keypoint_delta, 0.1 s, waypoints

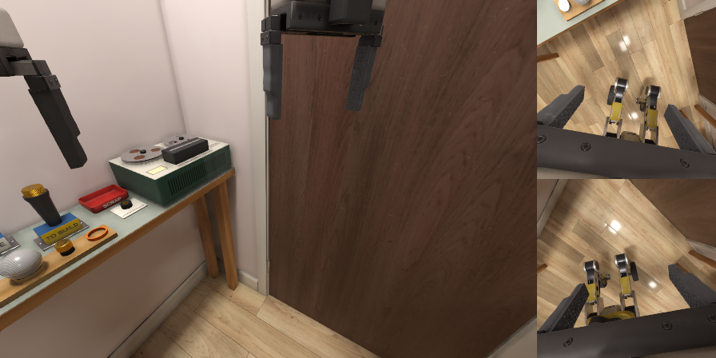R 62 48 274, 0 100 0, 92 0 39, 110. L -255 84 172, 0 100 0, 92 0 39, 110. Base. Camera 1133, 0 50 87, 100 0 0

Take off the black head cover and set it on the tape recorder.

hold
